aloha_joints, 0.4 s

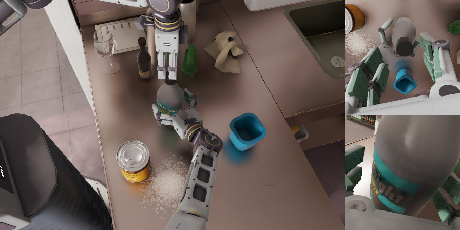R joints 88 37 -115 81 14 47 -117, 624 5 115, -1 98 -17, 100 1 0, 112. L joints 109 14 -90 69 106 -101 -156, 615 -3 324, 0 0 -100, 55 84 0, 62. Torso joints 375. Camera 364 -458 930, 25 43 -86, 87 -50 0
[1.899, 0.242, -1.565, 1.213, 1.841, -1.759, -2.724, 0.55, 1.528, 0.647, -2.006, 1.409, 0.241, 0.820, -2.045, 1.00, 0.375]

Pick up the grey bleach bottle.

[1.899, 0.242, -1.565, 1.213, 1.841, -1.759, -2.724, 0.55, 1.525, 0.642, -2.002, 1.409, 0.240, 0.813, -2.044, 0.64, 0.375]
